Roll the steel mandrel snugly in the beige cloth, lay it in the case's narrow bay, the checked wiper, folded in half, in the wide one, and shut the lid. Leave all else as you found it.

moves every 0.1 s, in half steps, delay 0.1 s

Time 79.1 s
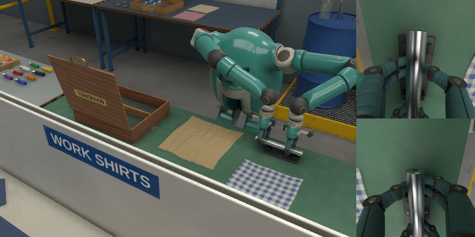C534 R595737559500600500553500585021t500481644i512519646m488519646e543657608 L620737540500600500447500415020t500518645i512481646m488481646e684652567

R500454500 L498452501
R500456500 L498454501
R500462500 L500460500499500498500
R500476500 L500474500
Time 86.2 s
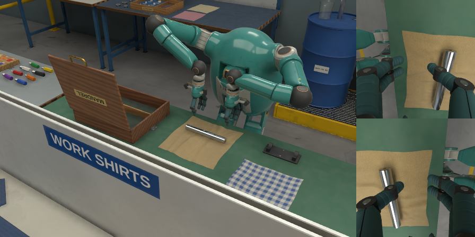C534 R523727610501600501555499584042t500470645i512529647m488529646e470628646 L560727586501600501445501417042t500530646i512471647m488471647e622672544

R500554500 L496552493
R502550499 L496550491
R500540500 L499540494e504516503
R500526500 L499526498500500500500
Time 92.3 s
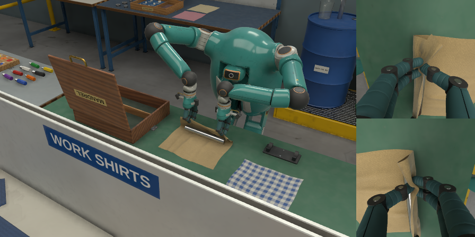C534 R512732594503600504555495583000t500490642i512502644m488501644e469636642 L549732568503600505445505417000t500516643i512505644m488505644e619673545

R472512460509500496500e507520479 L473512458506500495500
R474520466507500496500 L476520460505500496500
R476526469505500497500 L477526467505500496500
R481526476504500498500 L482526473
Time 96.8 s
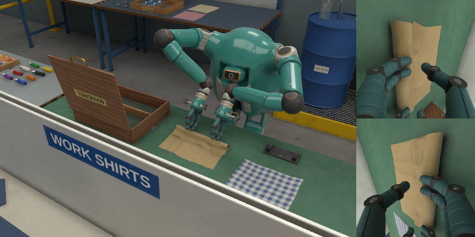C534 R511734583463573443540568561017t500481645i512515646m488515646e481639628 L539734562462573444460432439017t500519645i512485645m488485645e616680546

R475504463492500506500m500506502e503506496 L477506462491500504500i500492503m500492503
R473502462490500507500i500507503m500508503 L474504461489500505500i500491503
R474504464488500508500i500507502 L477506462488500508500i500491502m500491502
R474506466486500509500i500507502m500507502 L478508464486500509500
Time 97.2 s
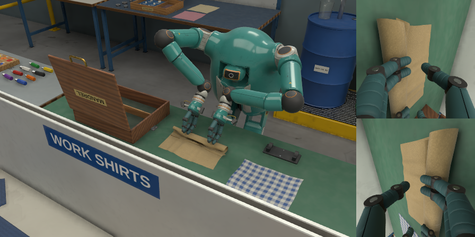C534 R506733575459567438537574556018t500481645i512516646m488516646e481639628 L533733554459568439463426444018t500519645i512484647m488484647e616678546

R474508466485500510500m500508502 L477512462485500510500i500491502m500491502
R474512466486500511500e508524485 L477514462485500510500e491510500
R477510467486500511500i500508502m500509502e510522484 L478516464485500510500m500491502e475474499
R479506470485500510500e507522488 L480514468485500510500i500491502m500491502e453434500
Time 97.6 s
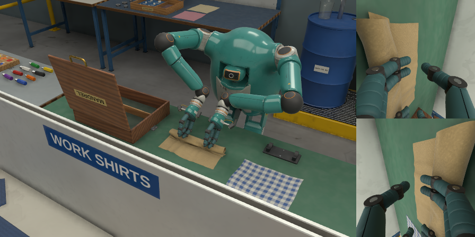C534 R501733567455557432531582548018t500481645i512516647m488516646e481643626 L528733547455558432468418452018t500519645i512484647m488484647e615679546

R483492479 L488512475i500491501e462444503
R492480493498500501500i500506500 L496514487495500503500m500492501e481480502
R508476512513500494500i500503499 L500514491e493504504
R523482529525500483500i500497499m500497499 L502514495496498502500m500494500e493506504
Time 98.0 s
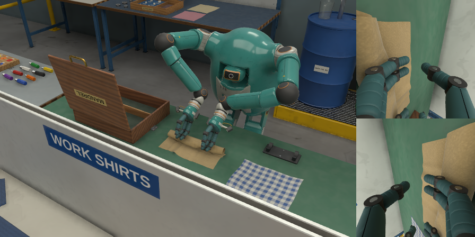C534 R498730565454554430529584545026t500481645i512523648m488524648e481643626 L526732543453553430471415456021t500519645i512481647m488480648e609668546

R531498541530500479500i500495499m500495498 L502514495e493506504
R530514543527500482500i500495499m500494498 L500516496i500495500m500496500e495508503
R518526527517500489500 L499516494i500496500m500496500e496508502
R506530508m500498500 L500516496496500502500m500497500e496508500
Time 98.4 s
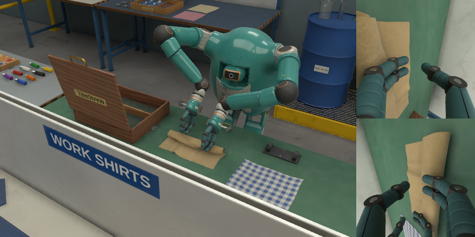C534 R504731574462572442539569560021t500481645i512519647m488519647e480635630 L525732542453553429471415456022t500519645i512480647m488480647e608667546

R500522500 Li500496500
Lm500497500
Rm500502501 Li500497500
Ri500502501 Lm500498500
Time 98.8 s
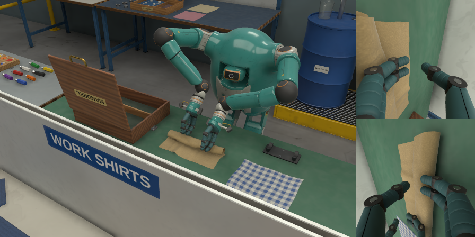C534 R505734574462573443540568561019t500481645i512517646m488516646e480637629 L525732542453552429471415456021t500519645i512481647m488480647e608667546

R496504497m500503501 Lm500498500
R493504490 L497514490496500502500i500497501e495504503
R481504476496500502500 L488510475493500504500m500498500e485490505
R474504464494500505500i500503502m500504502 L481502465m500498500e480480505
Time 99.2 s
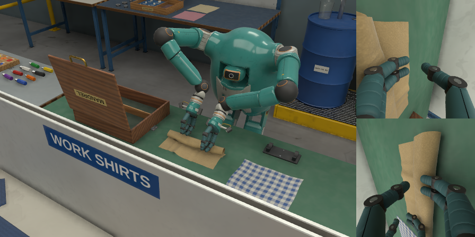C534 R504734573462573443540568561018t500481645i512517646m488516646e480637629 L525732541453552429472415456021t500519645i512481647m488481647e607667547

R470506461492500506500 L477488462i500498500e488478503
R472504460488500508500i500505502m500506502 L486476476505500497500i500499500m500499500e503470501
R474504464486500509500i500507502m500508503 L504474503519500489500i500502500m500501500e513456498
R474506466486500511500i500507502m500508502 L518490529530500479500i500503499m500502500
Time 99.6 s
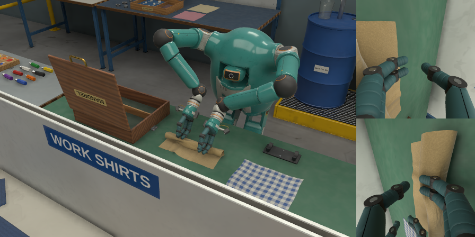C534 R499733565459567438536575556017t500481645i512515646m488515646e480639629 L521729535454554430471416455023t500519645i512479647m488479647e606661547

R475508468486500511500i500507502m500508502 L526506539533500477500m500502500
R474508466484500512500m500508502 L520516532527500482500
R474510466483500511500i500506501m500509502e506530486 L512530516i500501500m500501500
R473514467486502509500 L496530497
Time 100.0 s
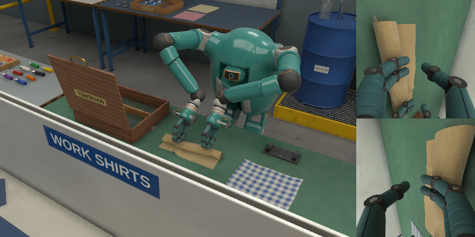C534 R494732557455556431530583547018t500481645i512516647m488516647e480643627 L526731543462573443460432439021t500519645i512481646m488481647e608654547

R470516466490500507500i500508501m500509502 L484518477496500502500
R471508467494500505500m500510502 L476506465493500504500
R472492469499500503500i500508501 L473504462492500506500e490508503
R480480481508500498500i500508501 L474504461490500507500i500496501m500496501
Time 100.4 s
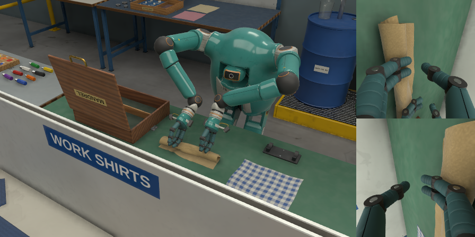C534 R489732550452550428528587542021t500481645i512519647m488520648e480647625 L523733538461571441461429441017t500519645i512485646m488485646e607657547

R499478503521500488500i500503500m500504500e501452515 L475504463486500509500i500495502m500495502
R518490523530500479500i500497499m500496498e501444520 L477506467485500510500
R523504533532500478500i500495499m500493498e503460514 L477508467486500511500i500494502m500494502
R520520528525500483500i500495499e501484506 L476512465484500512500i500494502
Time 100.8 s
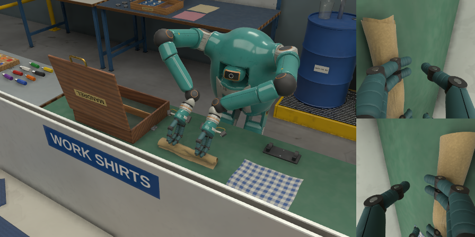C534 R490729552458566437536575555025t500481645i512522647m488523647e480639628 L518732530457562434466422448017t500519645i512485646m488485646e605659547

R509530514514500491500e501504497 L476512465483500511500i500494501m500493501
R501528502i500498500 L482508473486500509500i500494501
R500516500 L491508486i500494501
Lm500494501
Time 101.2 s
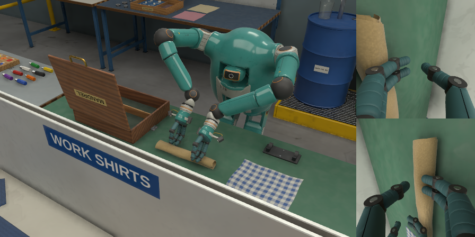C534 R492735555462573443540568561021t500481645i512518646m488519647e481638628 L514732524453553429471415456019t500519645i512482647m488483647e603663548

Li500495501
R499502498
R495502494 L496510495498500501500
R487502482498500501500 L488510484495500503500i500497500
R482502471495500503500 L487502482
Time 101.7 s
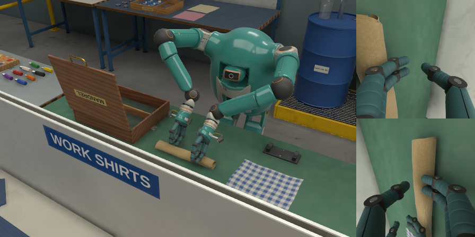C534 R492735554462573443540568561020t500481645i512518647m488519647e481639628 L513732523453552429471415456021t500519645i512481647m488482647e603664548

R479502470494500505500 L496486495498500501500m500496501
R479502470492500506500 L504474505507500496500i500499500
R480500472488500508500e505514491 L504476505519500489500i500502500m500501500e504456500
R480502472488500508500m500503502 L504486505528500480500i500503499m500503499
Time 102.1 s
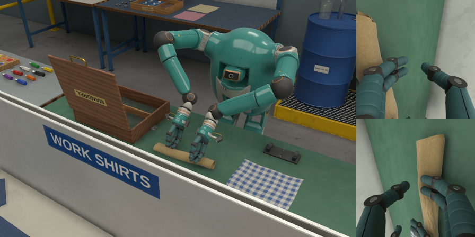C534 R488734548460569440538572558018t500481645i512517646m488516645e480641627 L512729522454553429471415455024t500519645i512478647m488478648e603662548

R477504471490500507500i500503501m500504502 L505490506536500474500m500504499
R477506471490500507500 L505488506542500473500
R478508473489500510500i500504501m500505502 L504490507544500472500i500501500
R481510480489500510500m500507502 L501494506543500470500
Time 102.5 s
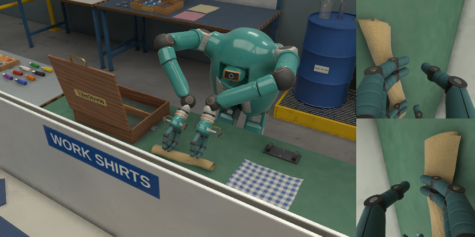C534 R484733542457562434534579552017t500481645i512516646m488515646e481644626 L514726523465576446458435436021t500519645i512481646m488481647e603652549

R487508491i500505501 L497498504543500470500
R493502499i500506502m500508502 L495500504543500470500
R495488503i500507502m500509502e502486504 L495500504543500470500
R497480504505500497500e504474505 L495500504541500474500
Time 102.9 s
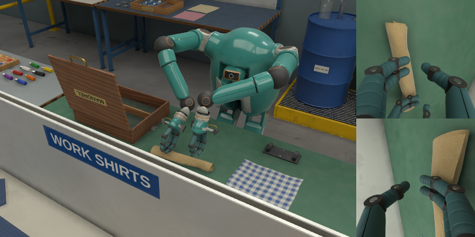C534 R482732539455557431531582548018t500481645i512516646m488516647e481646625 L514726525483595473448468421020t500519645i512482647m488482647e596653551

R502480508519502489500i500502500e507456510 L497500504534500479500
R507484514532502480500i500498499m500498499e505458511 L499504503527500482500
R511480517541502474500m500496498e490470520 L500498500515500490500
R511486519545500469500e478496519
